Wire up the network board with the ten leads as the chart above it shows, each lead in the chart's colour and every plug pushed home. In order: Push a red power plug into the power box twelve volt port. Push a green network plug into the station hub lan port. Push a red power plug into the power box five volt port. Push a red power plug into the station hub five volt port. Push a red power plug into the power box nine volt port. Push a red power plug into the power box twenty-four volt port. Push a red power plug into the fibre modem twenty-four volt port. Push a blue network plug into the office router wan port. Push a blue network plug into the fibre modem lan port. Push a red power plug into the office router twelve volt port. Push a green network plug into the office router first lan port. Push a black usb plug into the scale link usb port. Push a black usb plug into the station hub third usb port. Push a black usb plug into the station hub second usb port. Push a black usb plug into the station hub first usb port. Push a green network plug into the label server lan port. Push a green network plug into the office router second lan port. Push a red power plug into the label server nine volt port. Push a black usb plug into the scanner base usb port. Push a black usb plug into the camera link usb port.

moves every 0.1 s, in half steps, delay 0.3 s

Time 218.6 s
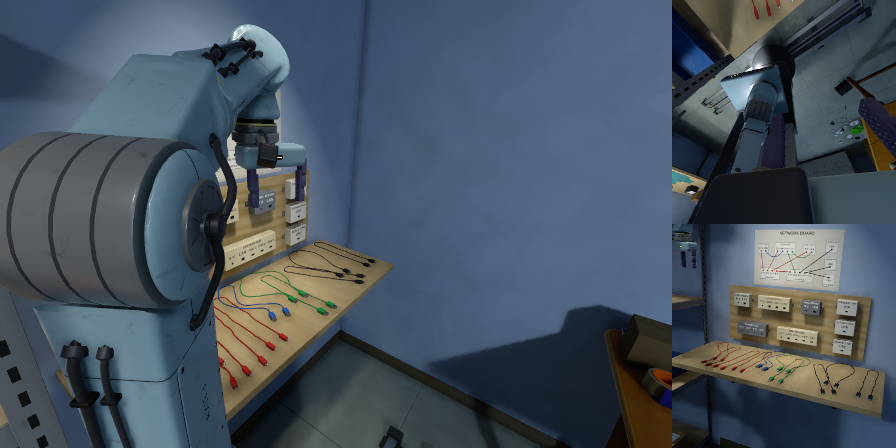C521 R468539370501600500581499559072e467517293

hold
B501498500
B503493500
B505486500
B507479499
B510472499
B513466499
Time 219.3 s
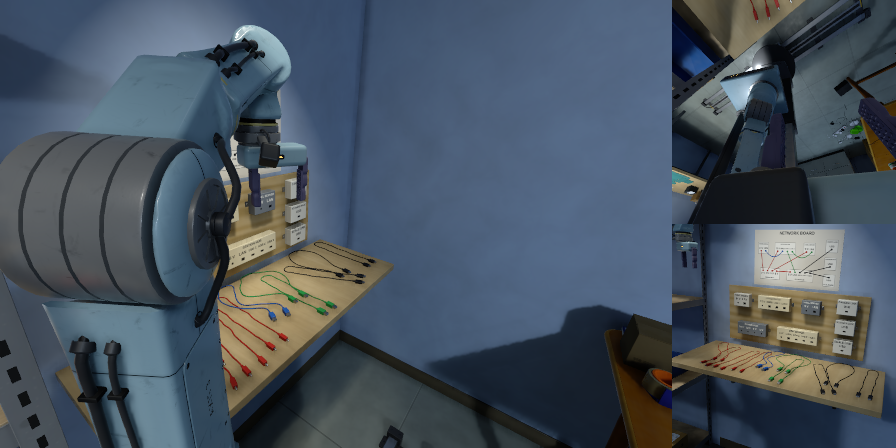C521 R470539373501600500581499559072e469517296

B515460499
B517454499
B519449499
B521445499
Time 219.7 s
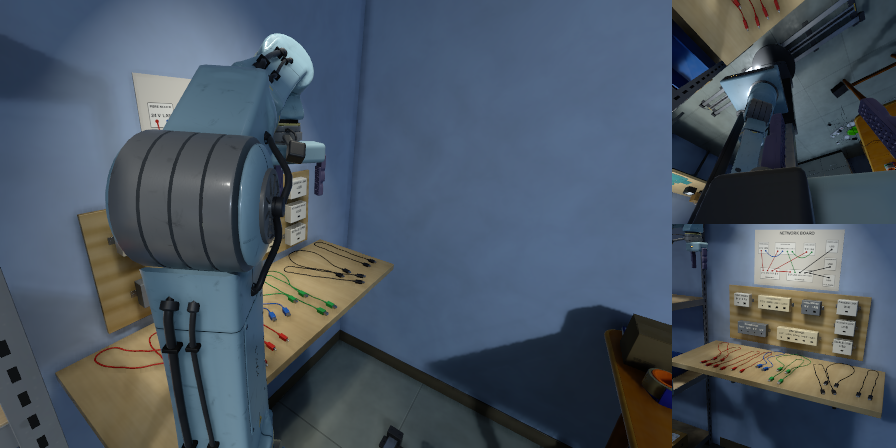C521 R479539385501600500581499558072e478517309

B522442498
B523439498
B524437498
B524436499
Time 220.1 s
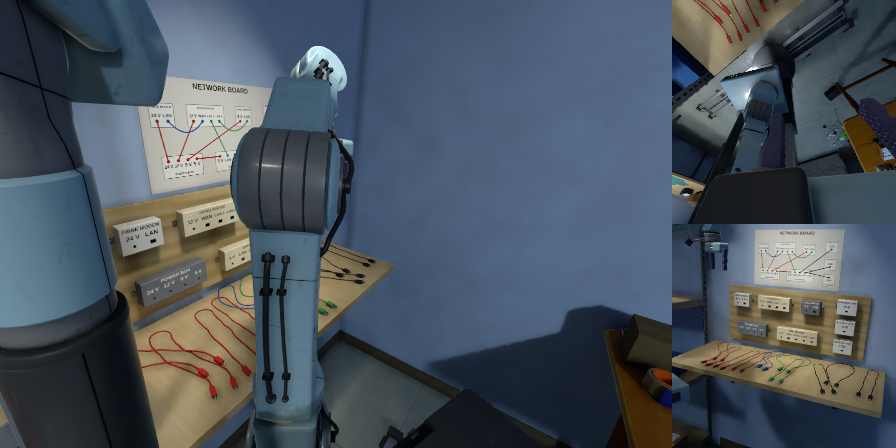C521 R494539407501600500581499558072e492517330

B525436499
B525434498
B525434498
B525437498
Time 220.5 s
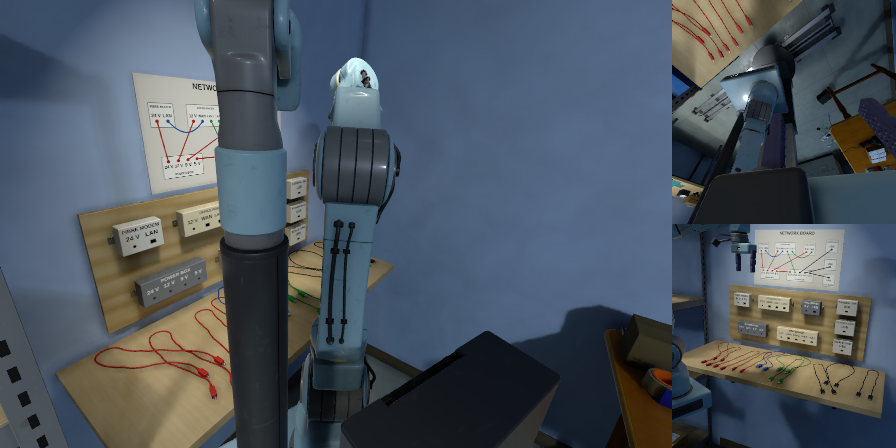C521 R511539432501600500582499558072e509517355

B523439498
B523441499
B522444499
B520449499
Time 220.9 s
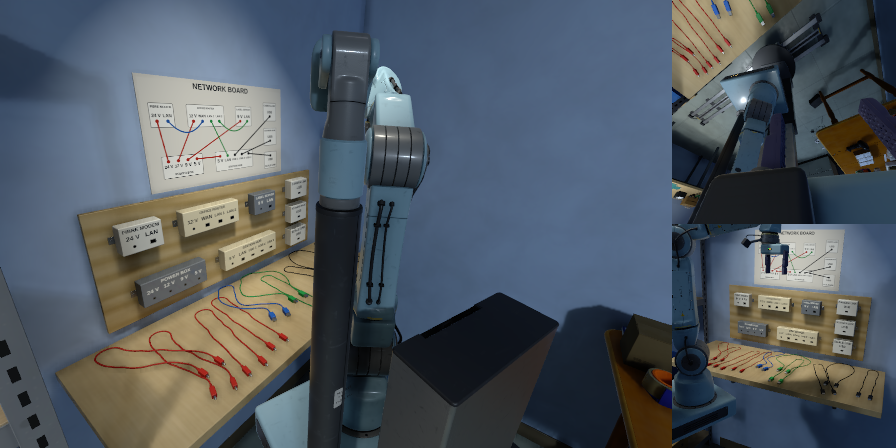C521 R529539457501600500582499557072e526517380

B519454499
B516459499
B513465499
B512470499
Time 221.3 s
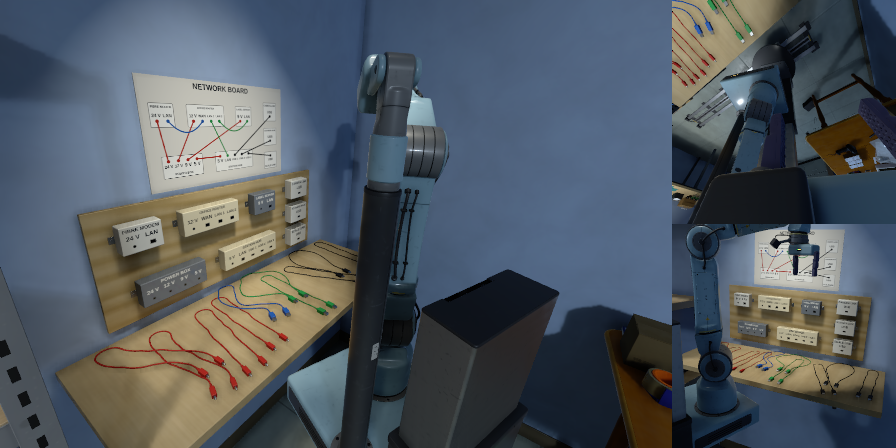C521 R543539478501600500582500557072e540517401

B510477499
B506483499
B503490500
hold
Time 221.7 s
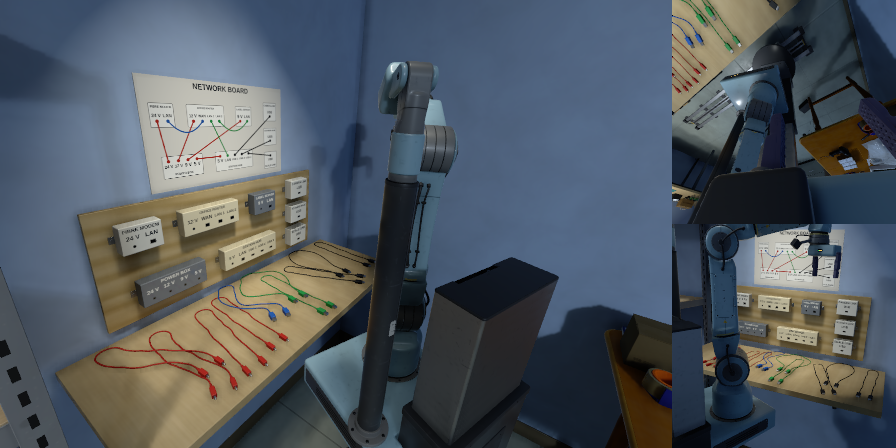C521 R551539491501600500582500557072e548517413

hold
hold
hold
hold
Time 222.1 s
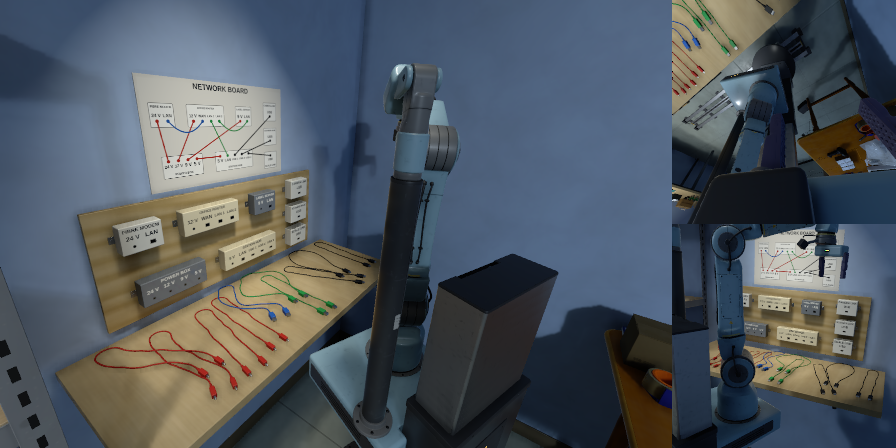C521 R553539492501600500582499557072e550517415

hold
R494500494500496500460
R481502487502490501460
R461508472503474503460
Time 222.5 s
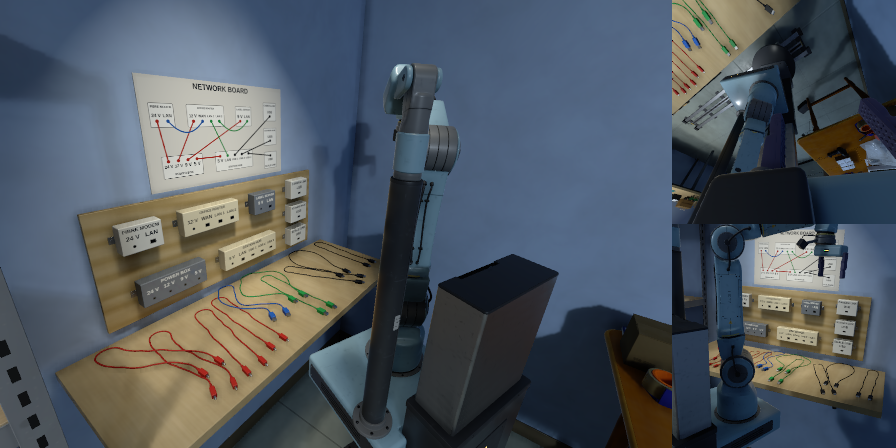C521 R553539492501600500582499557072e550517415

R442516458503458503460
R430524449505448504468
R429532449504444506500
R429538449504442508500
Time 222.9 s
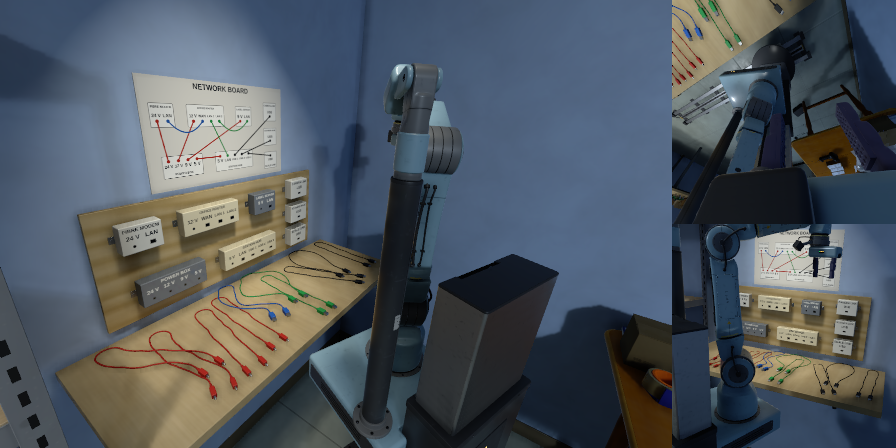C521 R545541486499600502570500571037e550518408

R429542449504440508500
R431546447504440508500
R432550450501438509500e516510470
R436552451499440508500
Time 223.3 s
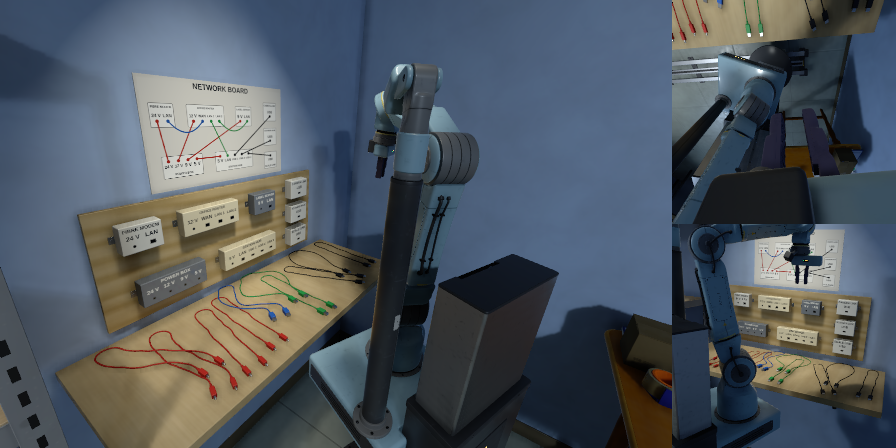C521 R529549475493600503532499595019e554520397

R436554451499440508500
R438556452499440508500
R437558454497440508500
R437560454497440509500
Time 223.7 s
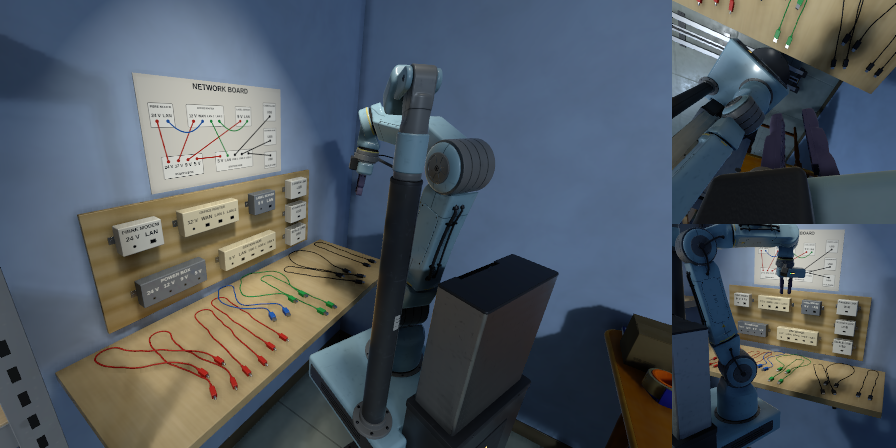C521 R514561464487599498486500599019e558522392

R441560455495440509500
R443562456496440507500
R443564456496440507500
R445566456494442506500
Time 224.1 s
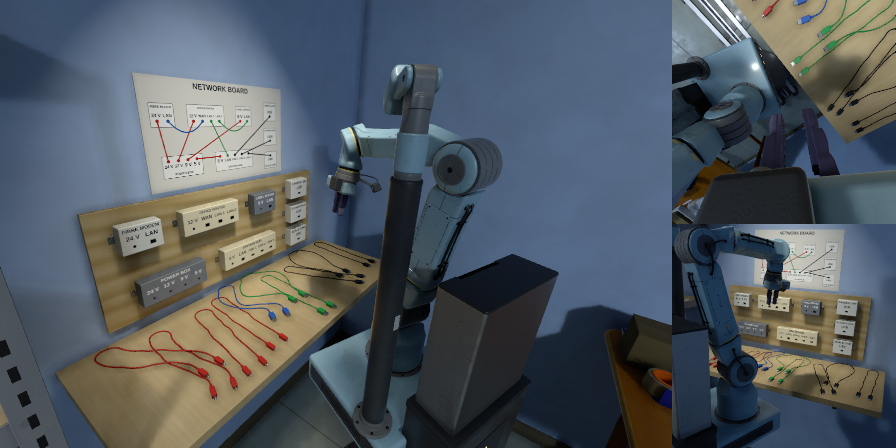C521 R501574453484598489443500582019e561521396

R446568459492442504500
R446570459492440504500
R450570460492440504500
R452572461492440504500
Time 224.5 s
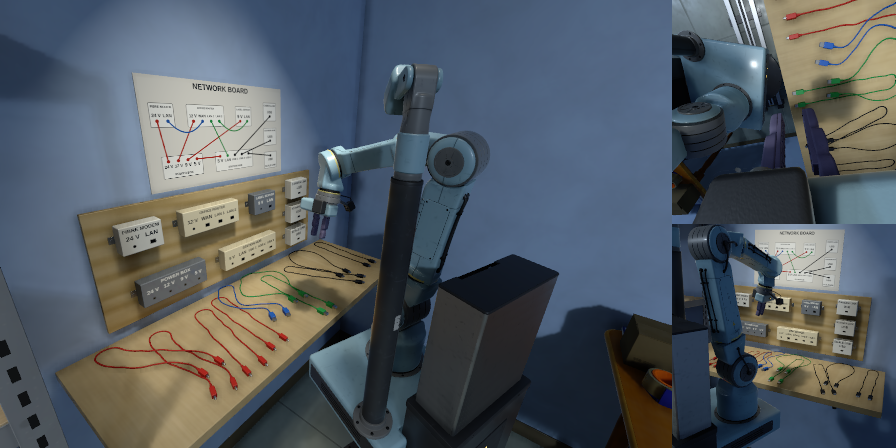C521 R488589443488597478412500548019e558519407

R451574465493440502500
R454574466492440499500
R458576467492440499500
R460580470492440499500
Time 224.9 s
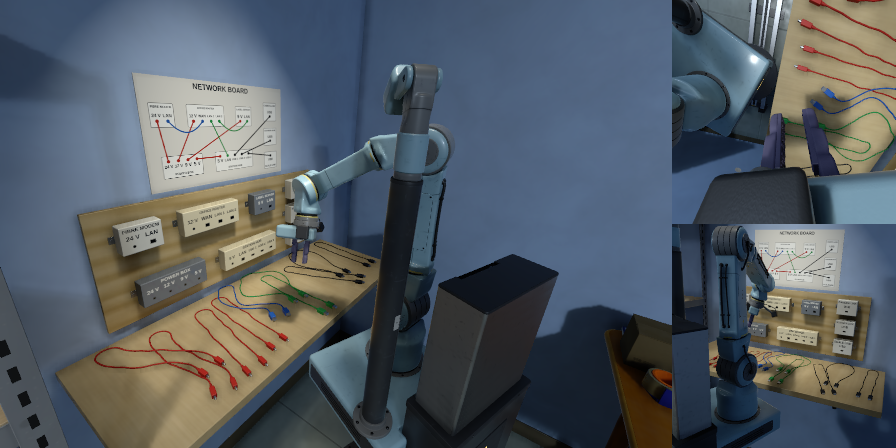C521 R477605434499595469400500504019e545517422

R461580470492440499500e399530574
R466582474492440497500
R471584480492442497500
R476580484495448496500
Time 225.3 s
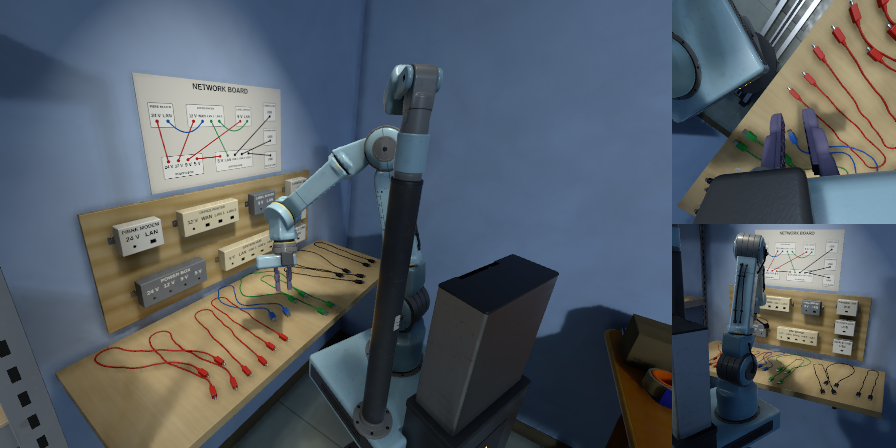C521 R469622427515593467409500459019e523522437

R483576488497456497500
R488564492498470499500
R495548496498484499500
R500528500500494500500
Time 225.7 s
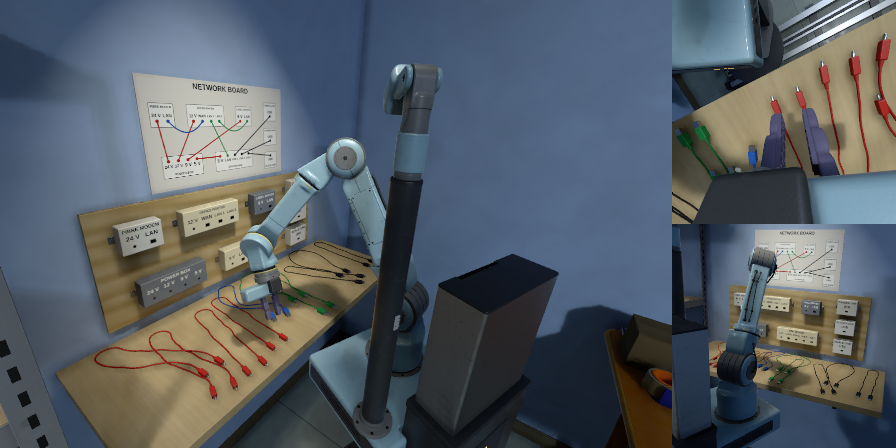C521 R463640423531591472433500426019e502533448

R500514500500498500500
hold
hold
hold
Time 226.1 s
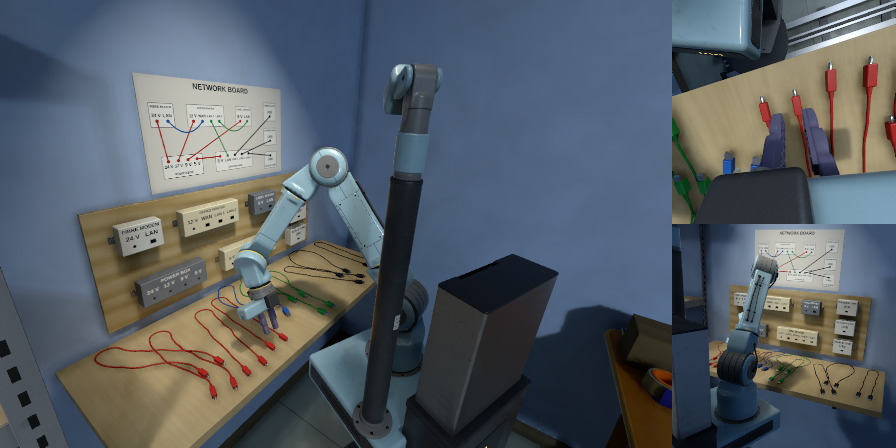C521 R463648422534591474439500421019e495537450

R497506497
R495516496
R495530496
R497542495
R499542497
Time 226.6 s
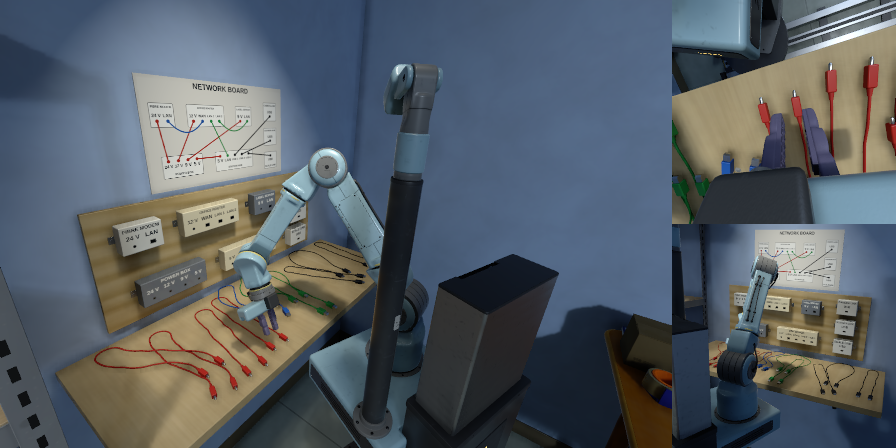C521 R462649422533591474439500421019e494539451

R498536499e475518498
R500522500e485510495
R501510498500498500481e494506500
hold
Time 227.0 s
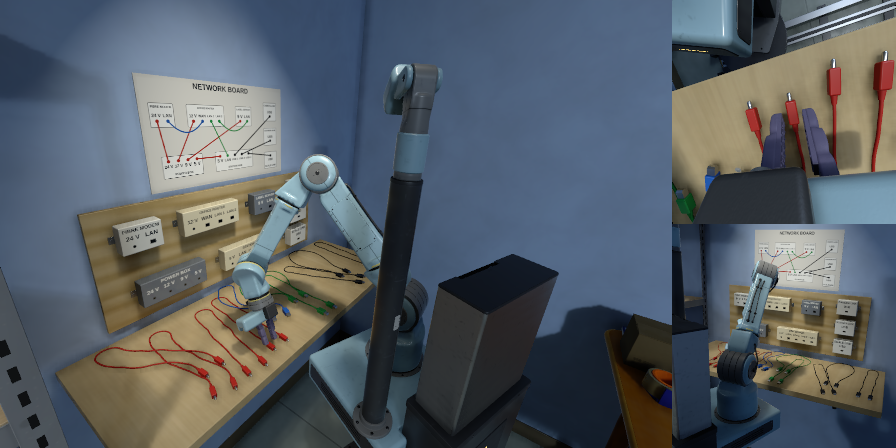C521 R462657421534590474439500421019e487544451

hold
hold
hold
hold
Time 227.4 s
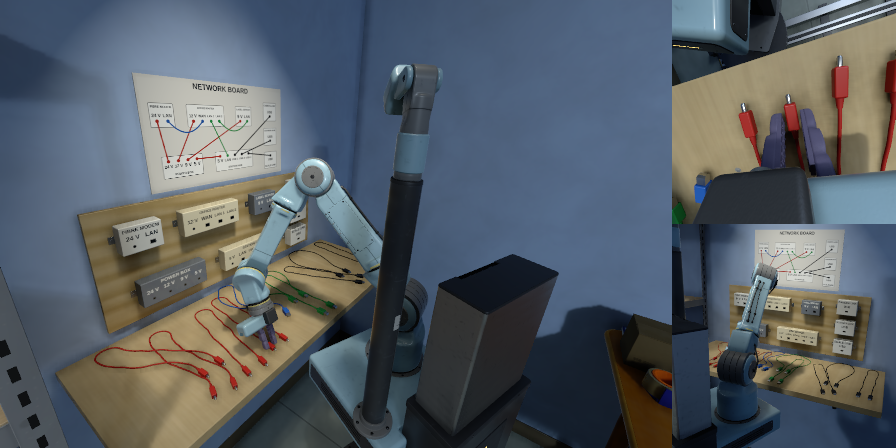C521 R462659421534590474439500421012e487545452

hold
hold
R500490500500504500500
R498478499500510500500
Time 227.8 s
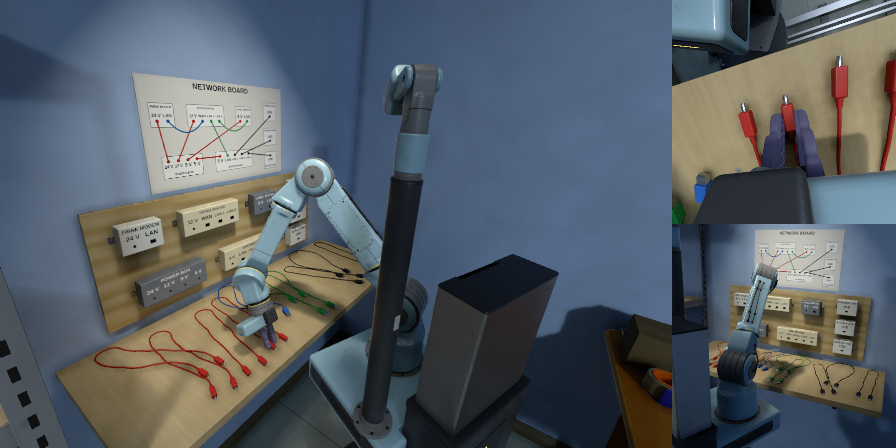C521 R462659421534590474439500421011e487545451

R491460497500528500500
R482446492500550500500
R473442491500568500500
R464446488500576500500
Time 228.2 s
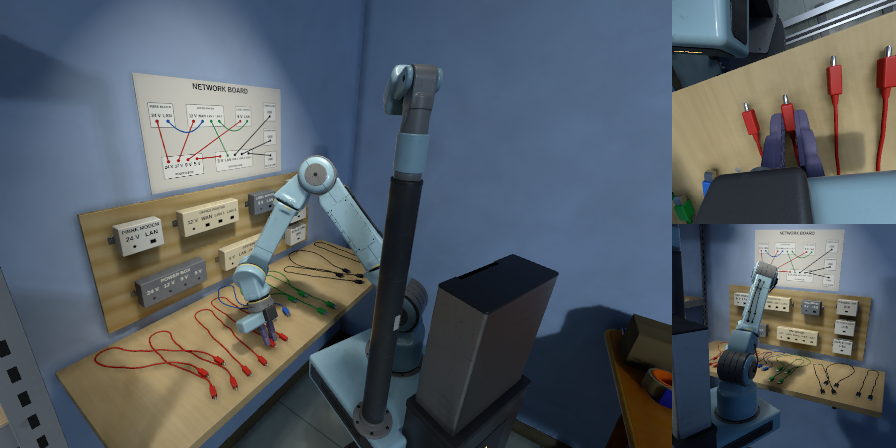C521 R461654421531591471431500427011e490541451

R453454489500578500500
R447458489500580500500
R442464491499580502500e522478467
R437470494499580502500e515482463
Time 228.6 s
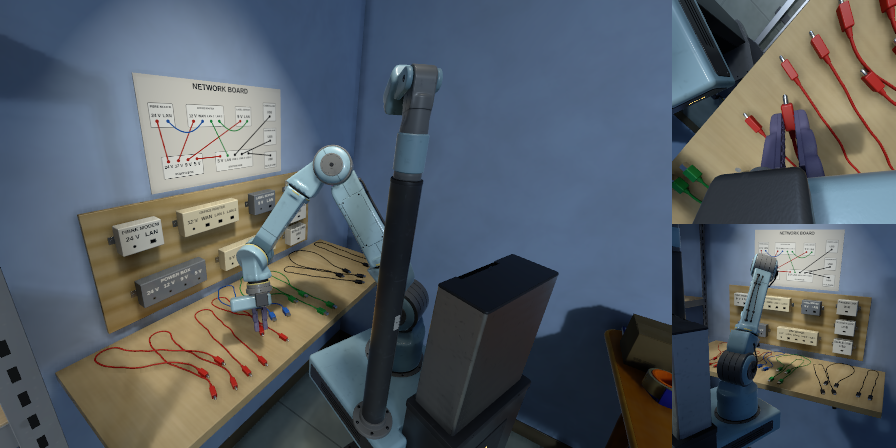C521 R453642418511591459403500475011e500534448

R434476495500578500500
R433482499500578500500
R434486501502578501500
R433488505502578501500
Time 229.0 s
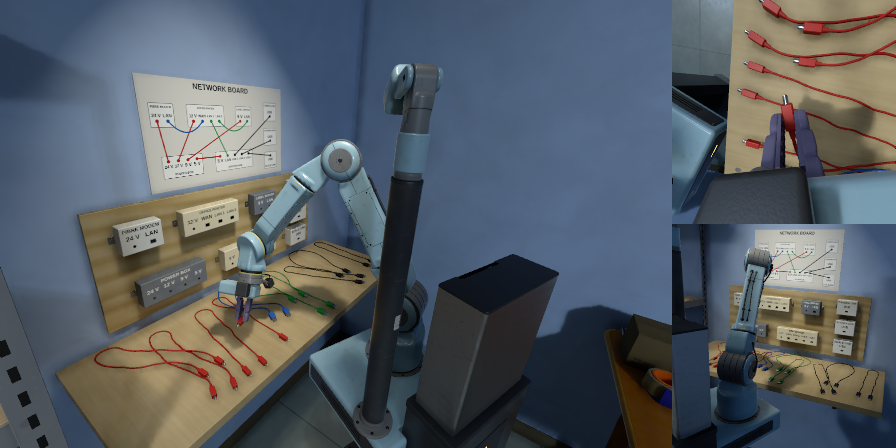C521 R439636417485590460406501535011e504530441

R434490508500576500500
R440494509500570500500
R443496513502568501500
R447498514502564501500
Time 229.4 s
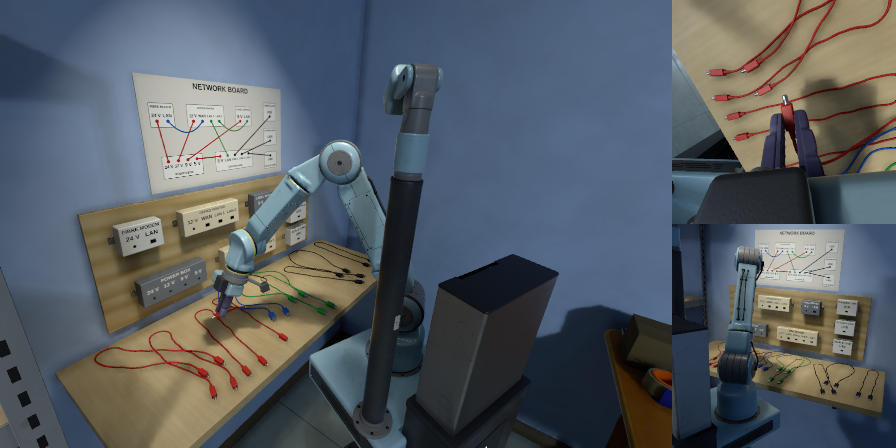C521 R425633418466591475442501581011e502529431

R449500515502564501500e472520413
R448502518500564500500e466528404
R448502518500566500500e461538401
R448504525503566499500e458550406
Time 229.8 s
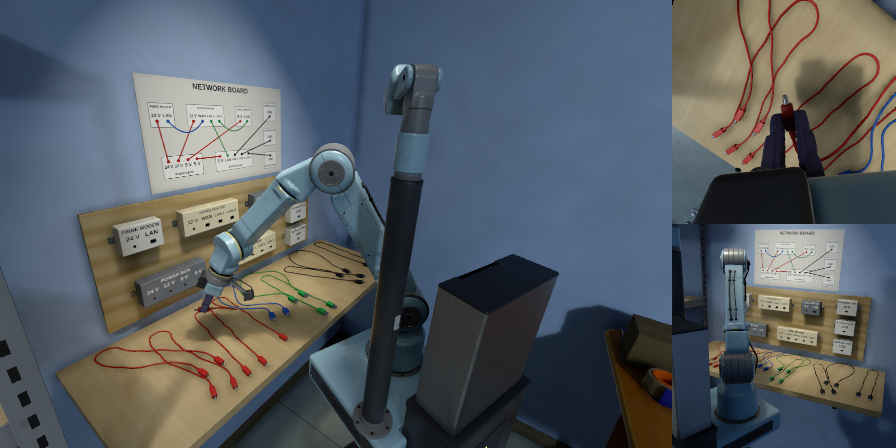C521 R413632421458590495489501599011e496532416

R447504527503566499500e454562411
R447504527500554500500e452562435
R449504527500538500500
R455506527500522500500
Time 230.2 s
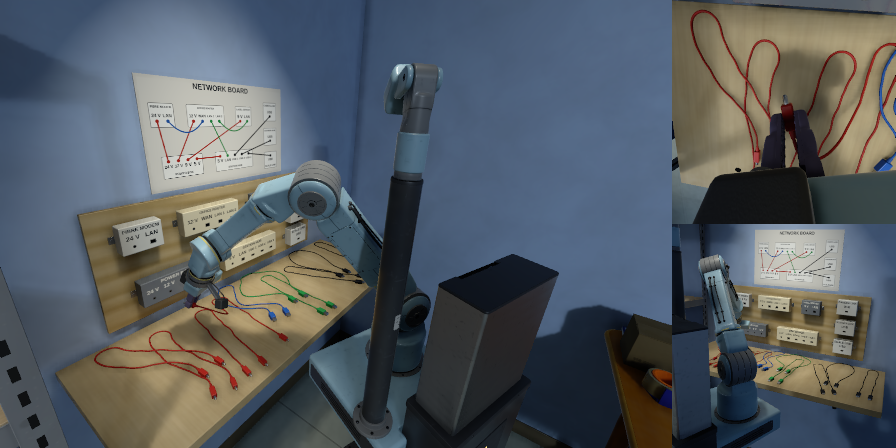C521 R401633426461590516539500592011e487543395

R467506523500508500500
R480502516500502500500
R489500507
hold
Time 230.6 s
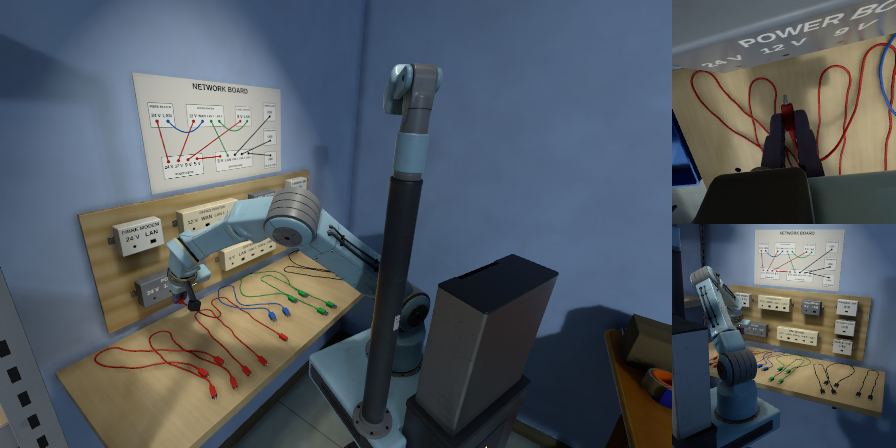C521 R392634431464590523556500583011e479552392

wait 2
R499500502
R500498506502502501500
R499496510
R497496509
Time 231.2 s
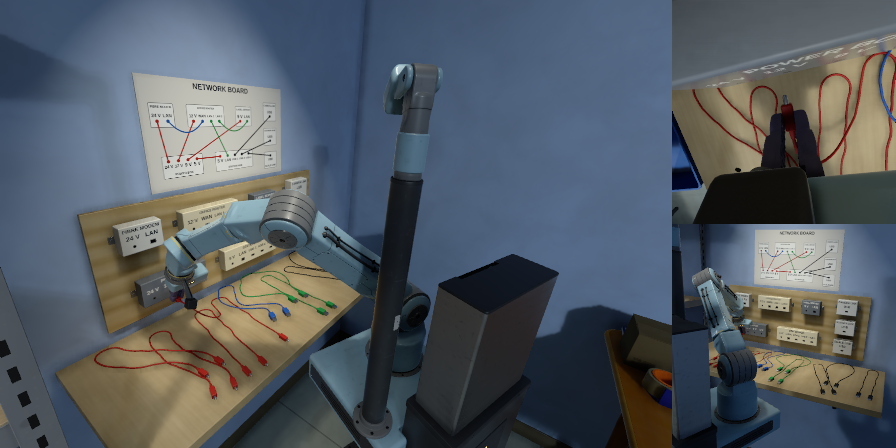C521 R390634432464590523556500583011e477553393

R497498509
R496500507
R494498506503500499500
R491500508
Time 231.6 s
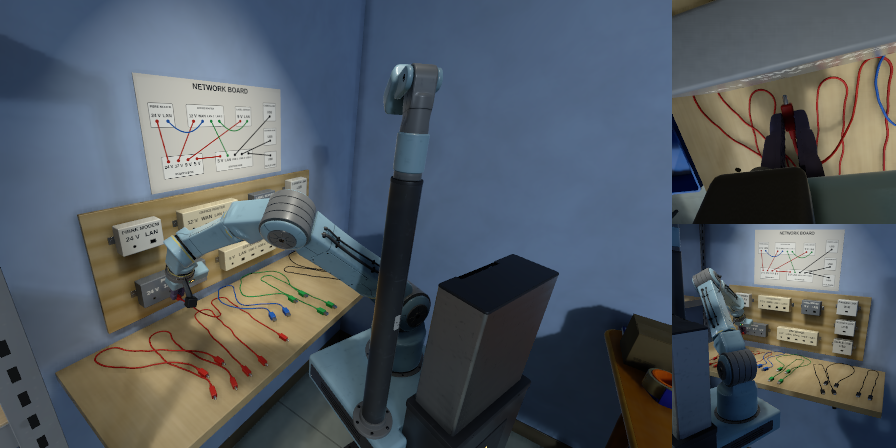C521 R390633434464590525556500583011e477553393

R492500506
R491498508
R492498506
R492500506
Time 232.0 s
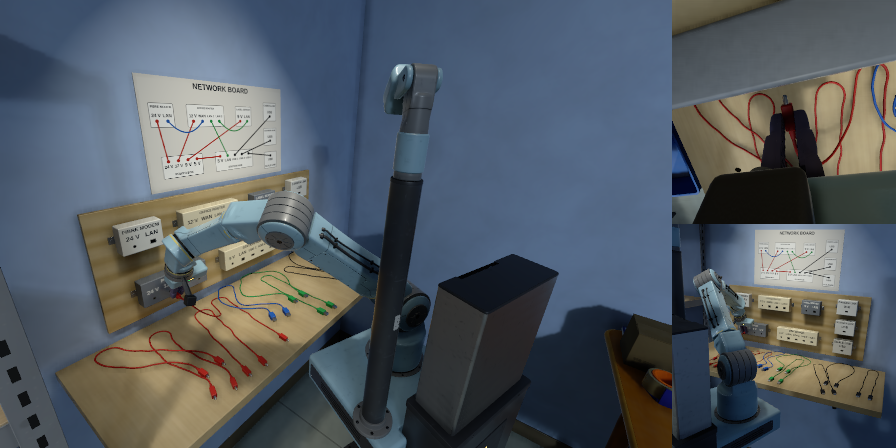C521 R388633436465590526556498583011e476555394

R492500506
R491500508
R489500507
R489500509
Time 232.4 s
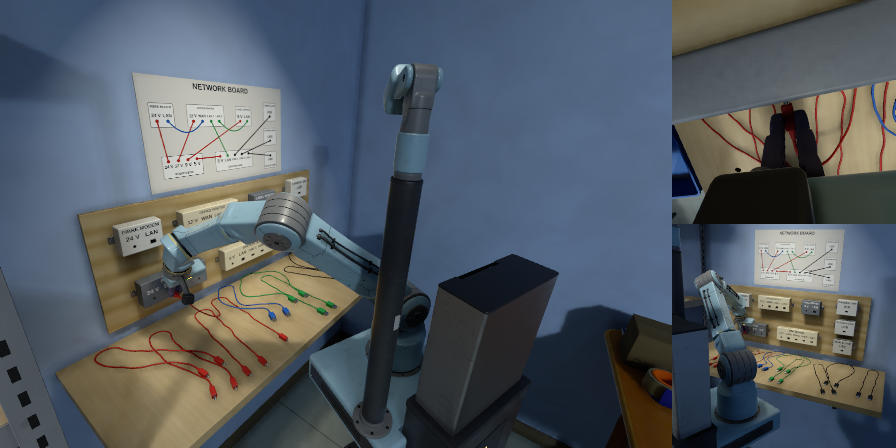C521 R387633437465590525556499583011e474556395

R486500510
R484500511
R481500513
R484500511
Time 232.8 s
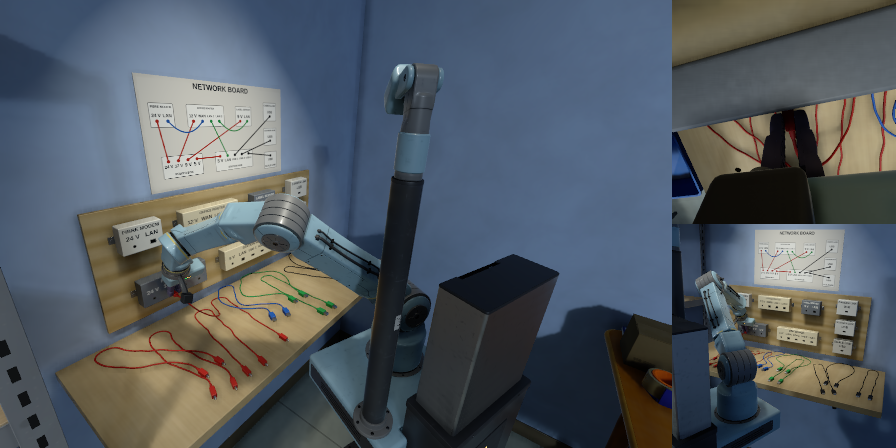C521 R386633437466591525557498582011e473557396

R486500510
R491500508
R494500504
R497500503
